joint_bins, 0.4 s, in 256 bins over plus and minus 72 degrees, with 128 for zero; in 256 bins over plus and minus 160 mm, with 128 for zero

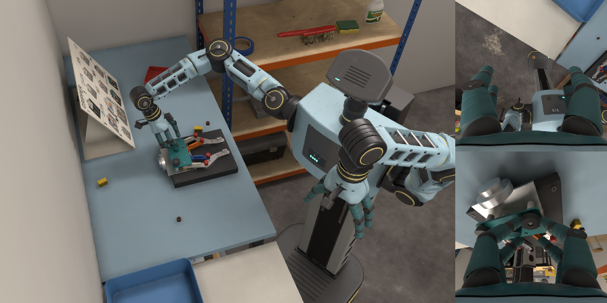R joints 48 102 -67 85 -66 93 -59, 267 -551 95, -26 33 -91, -76 -65 -2, 25, tips 19 -21 131, 19 21 131, -19 20 131, -19 -22 132. L joints 162 15 -136 59 -26 115 -60, 412 164 533, 0 0 -100, 0 -100 0, 112, tips 19 66 131, 19 -66 131, -19 -66 131, -19 66 131. Torso joints 714. Base. Camera 996 350 1375, -49 -43 -76, -67 74 2

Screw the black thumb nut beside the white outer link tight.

127 127 130 130 122 130 117 56 128 125 128 128 130 128 128 124 128 128 131 128 128 128 128 128 128 128 128 255 128 128 128 128 128 128 128 128 128 128 128 128 128 128 128 128
